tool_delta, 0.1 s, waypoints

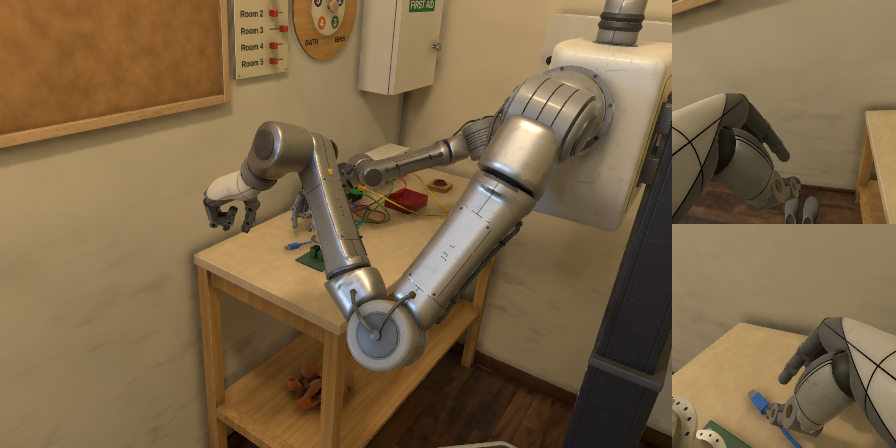R -59 635 1311, -27 74 -61, -91 0 40, 14, tips 15 30 134, 16 72 135, 7 47 80, -11 44 71. L -171 449 911, 5 95 31, 99 -1 -13, 10, tips 16 -32 134, 16 -70 135, 7 -47 80, -11 -44 71. Base. Camera 1511, 2 43 90, 100 -5 0

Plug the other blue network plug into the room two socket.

R502501506500500500499t500500500i500500500m500500498r500500500 L500500500500500500499t500500500i501500500m500500500r500500499 B500499500
